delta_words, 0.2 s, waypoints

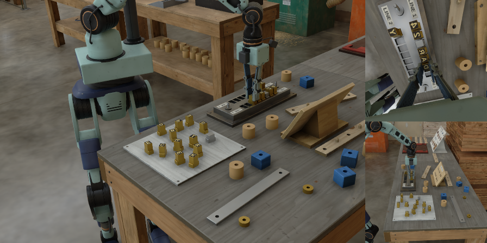R 201 643 1381, 0 100 0, 63 0 -78, 19. Base. Camera 704, -3 47 88, 100 7 0

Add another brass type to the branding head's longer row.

R down 4 tipaway 0 close 8 B500500500
